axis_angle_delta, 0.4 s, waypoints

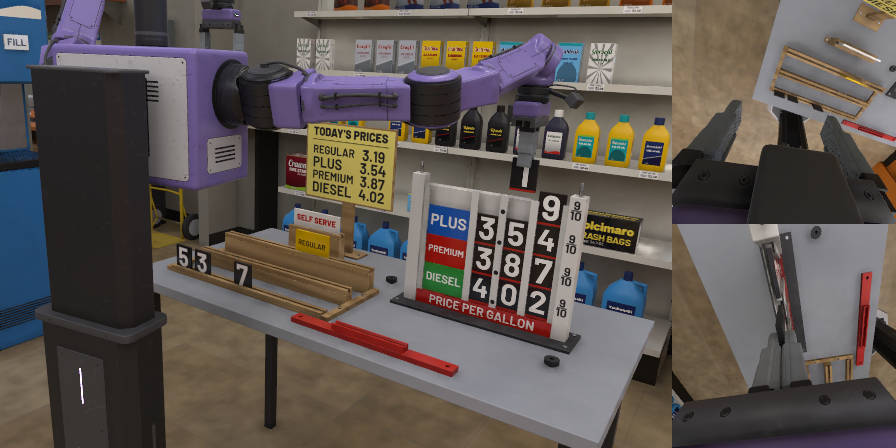R 425 -659 378, 0 0 -100, -98 18 0, 5. L 530 180 564, 0 0 -100, 0 -100 0, 94. Base. Camera -872 -810 558, 88 39 -26, 42 -91 4

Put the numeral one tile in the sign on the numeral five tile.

right position: 0.1 0.0 -1.1; rotation: -0.05 -0.98 -0.20 0.1; gripper: 0.6
left position: 0.0 0.0 0.0
